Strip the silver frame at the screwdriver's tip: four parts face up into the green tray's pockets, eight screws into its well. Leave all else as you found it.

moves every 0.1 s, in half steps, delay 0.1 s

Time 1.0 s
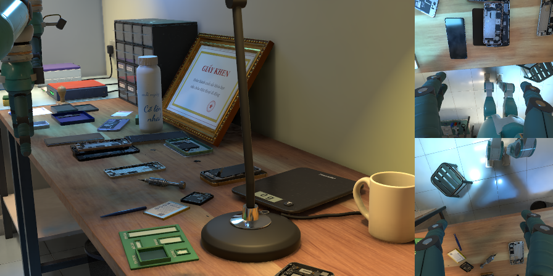C514 R411565511500600500468500595126t500425646i512574647m488574647e414519438 L394544601501600500532500405126t500575645i512426647m488426647e343499655

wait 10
B504498502
B515493508
B529487515
B541482521
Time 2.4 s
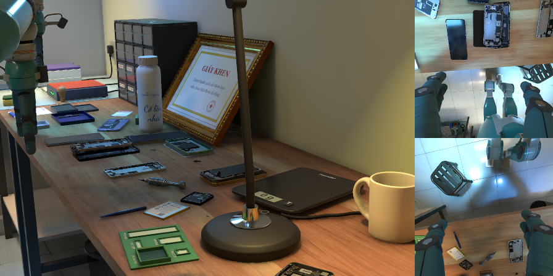C514 R417565513501600500465501594126t500425646i512574647m488574647e423519440 L397544603501600500534500406126t500575645i512426647m488426647e347499655

B549478525
B553476527
B551477526
B545480523
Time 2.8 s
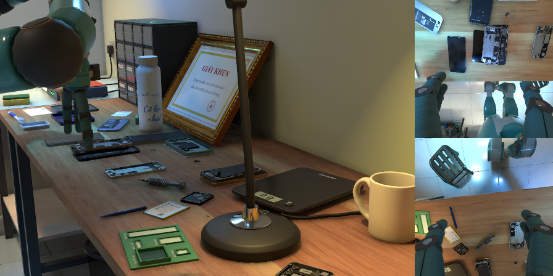C514 R442566520500600500458500591126t500425646i512574647m488574647e453519447 L416544608501600500542500409126t500575645i512426647m488426647e360499656

B535485518
B521491512
hold
hold
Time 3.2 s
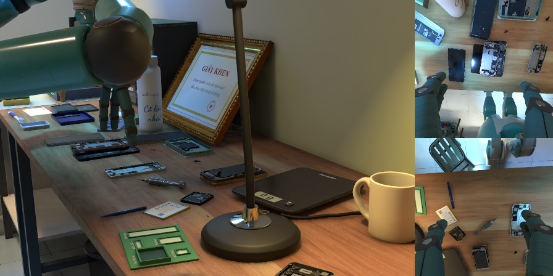C514 R454566524500600500455500589126t500425646i512574647m488574647e467519452 L425545611500600500545500411126t500575645i512426647m488426647e367499657

hold
hold
hold
hold
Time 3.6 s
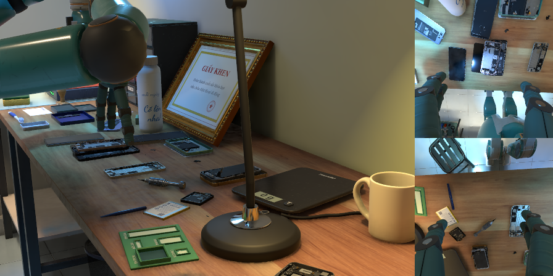C514 R453566524500600500455500589126t500425646i512574647m488574647e466519452 L423544611501600500545500411126t500575645i512426647m488426647e366499657

hold
R499498496496514499500t500506500i500494500m500494500 L511508482500486500500t500494500i500506500m500506500
R499498494493530497500t500512500i500488500m500488500 L527516465500472502500t500488500i500512500m500512500
R499496492491536497500t500511500i500489500m500489500 L533518456500466502500t500488500i500512500m500512500
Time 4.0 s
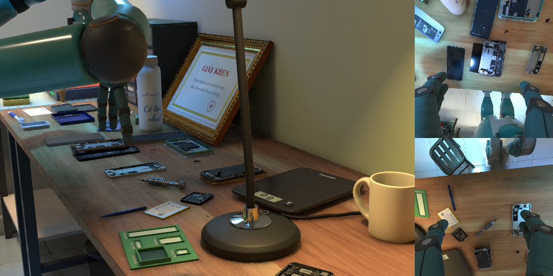C514 R453565523501600497465503593119t500431646i512567647m488567647e467518453 L426546607500600500554500416120t500569646i512432647m488432647e370499656

R497496492491536497500t500509499i500490499m500490499 L533518454500464500500t500490500i500511500m500511500
R497496492491536497500t500507500i500489500m500489500 L531518454500464498500t500493500i500511500m500511500
R499496494492536499500t500506500i500489500m500489500 L533518454500464498500t500495500i500511500m500511500
R499496494490534500500t500506500i500488500m500488500 L533518454500464500500t500495500i500511500m500511500e543492469
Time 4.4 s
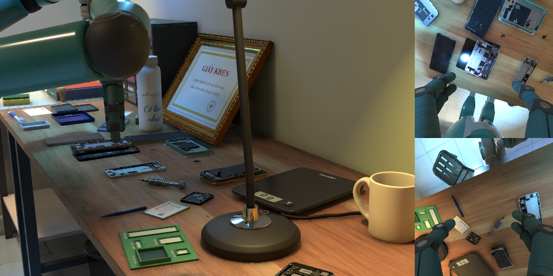C514 R452564521501600491491510599095t500442646i512554647m488554647e467517455 L433550598500600500574500433095t500558646i512446647m488446647e381499650

R499496492490534500500t500507500i500489500m500489500 L533520456500464500500t500494500i500511500m500511500
R499496492490536502500t500507500i500489500m500489500 L531518456500464500500t500492500i500511500m500511500
R499496492492536501500t500508500i500488500m500488500 L531518454500464500500t500492500i500511500m500511500
R499496492492536501500t500508500i500488500m500488500 L533518454500464500500t500491500i500512500m500512500
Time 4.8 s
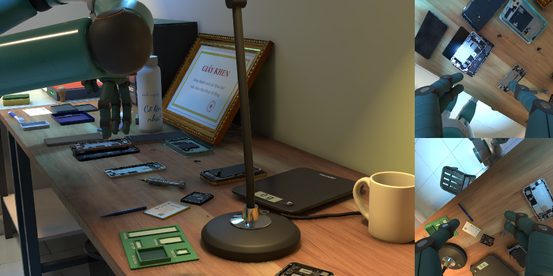C514 R452563520497599484517517597074t500450646i512541647m488541647e468517457 L440554588500600500589500455074t500550646i512459647m488459647e390498643

R501496492490536502500t500509500i500488500m500488500 L533518456500464498500t500491500i500512500m500512500
R499496492490534504500t500509500i500495500m500495500e496480501 L533518456500464498500t500491500i500512500m500512500
R499496492492534503500t500509500i500495500m500495500e493476495 L531518456500464500500t500491500i500506500m500506500
R499496492493536505500t500512500e494484491 L531520454500464500500t500489500i500504500m500504500
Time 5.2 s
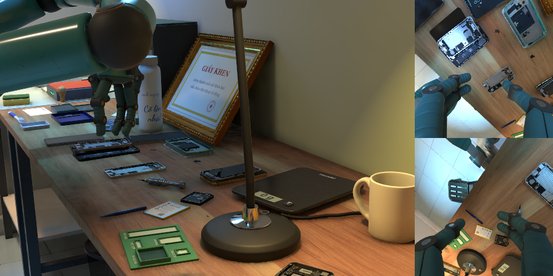C514 R452563518491597479541523588054t500460646i512531647m488531647e467513457 L447558578500600500598500481051t500540646i512472647m488472647e398499634

R501496492493536505500t500501500i500498500m500498500e497494492 L533518454500464500500t500488500
R501496492493534505500t500506499i500493499m500493499e496496490 L533518454500464500500t500497499i500504499m500504499
R499498492493534505500i500499500m500499500 L531520456500464498500t500491498i500509498m500509498
R501496492493536505500t500508499i500495499m500495499 L531518456500464498500t500496499i500502499m500502499
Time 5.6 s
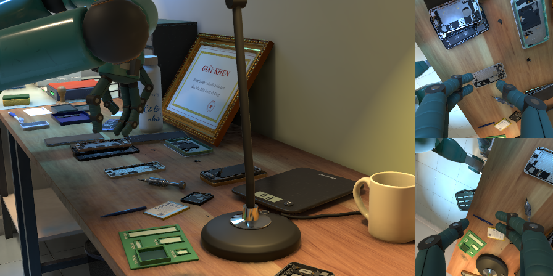C514 R451562516482596477559529575043t500466646i512527647m488527647e467512456 L453561570499600500600501504039t500531646i512475647m488475647e404499627

R501496492493536507500t500515497i500491498m500491498 L533516456500464500500t500490498i500505499m500505499
R500496490495536507500t500502500i500502500m500502500 L533518454500464500500t500500501i500496501m500496501
R500496490495534507500 L533518454500464500500i500496501m500496501
R499496492495534509500 L531518454500464498500
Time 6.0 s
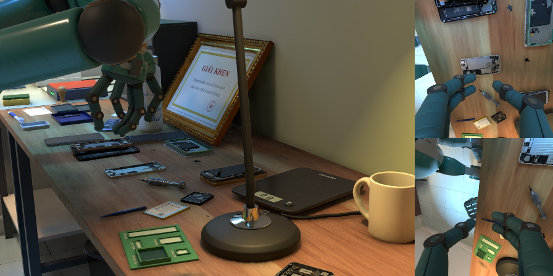C514 R451561514472594479575535555031t500476644i512523646m488523646e466512453 L461565560500600500595500531030t500525645i512477646m488477646e410501617

R501498492495536509500t500497501 L531520456500464498500e520504446
R500498490495536509500 L533520456500464500500
R500496488497534509500 L533518454500464500500
R500496490497534509500 L531518454500464500500
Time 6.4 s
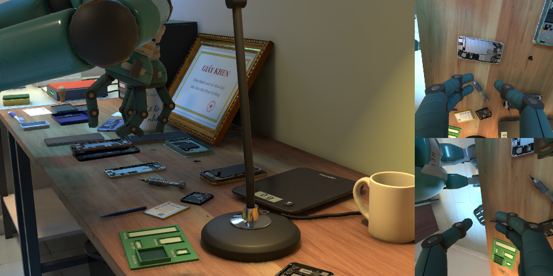C514 R451560512460590486585543530040t500471645i512528646m488528646e463513447 L468570549499600500581500558035t500527646i512474647m488474647e416504601

R501496492497536509500 L533518456500464498500
R500496490497536509500 L533518456500464498500
R500496490499536508500 L531518456502466500500
R498496488500534510500 L531520454502466500500
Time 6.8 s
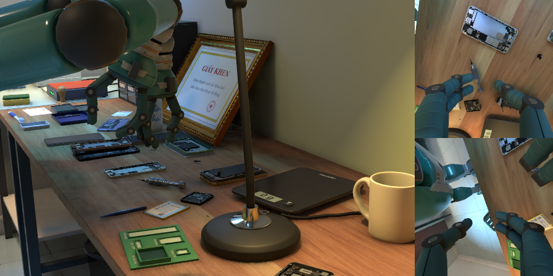C514 R451559511452588494587548509040t500471646i512528646m488528646e461513442 L475573541500600500565500576035t500527646i512474647m488474647e418507592

R498496490502534510500 L533520454500464500500
R500498490501536508500 L532518458500466498500
R500498488501536508500 L527514465500472498500
R498496488502536510500 L515506481500484498500
